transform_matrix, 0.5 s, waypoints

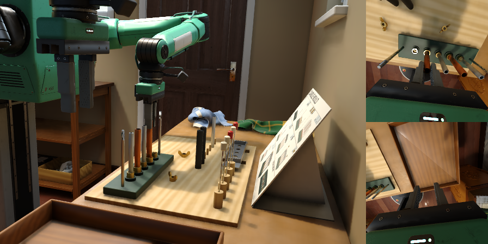R 485 -476 294, 0 0 -100, -6 -100 0, 34. L 429 -27 158, 0 0 -100, 1 -100 0, 16. Base. Camera 778 -922 387, -26 94 -22, 96 28 4
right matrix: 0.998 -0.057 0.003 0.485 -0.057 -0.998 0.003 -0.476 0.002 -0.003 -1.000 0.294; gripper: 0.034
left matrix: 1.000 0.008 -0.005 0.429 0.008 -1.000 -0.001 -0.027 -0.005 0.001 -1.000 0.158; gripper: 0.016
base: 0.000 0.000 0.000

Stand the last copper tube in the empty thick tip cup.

left matrix: 1.000 0.008 -0.004 0.430 0.008 -1.000 -0.003 -0.026 -0.004 0.003 -1.000 0.151; gripper: 0.000
